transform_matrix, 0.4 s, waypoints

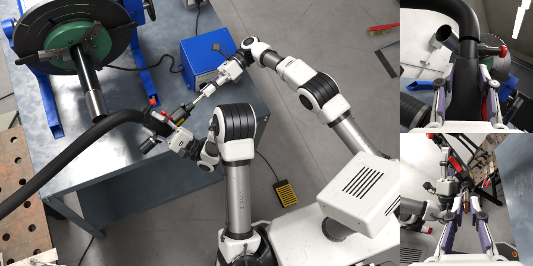R 616 135 240, -38 91 -15, 61 12 -79, 13. L 548 346 288, 66 63 40, 41 -75 52, 40. Camera 15 404 1386, 37 -15 -92, -35 -94 1
right matrix: 0.697 0.606 -0.383 0.616 0.393 0.124 0.911 0.135 0.600 -0.786 -0.152 0.240; gripper: 0.013
left matrix: -0.629 0.409 0.661 0.548 0.177 -0.752 0.635 0.346 0.757 0.517 0.401 0.288; gripper: 0.040

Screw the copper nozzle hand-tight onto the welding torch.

right matrix: 0.905 -0.188 -0.382 0.615 0.334 -0.241 0.911 0.135 -0.263 -0.952 -0.156 0.240; gripper: 0.010
left matrix: -0.629 0.414 0.658 0.548 0.167 -0.754 0.635 0.345 0.759 0.509 0.406 0.291; gripper: 0.000
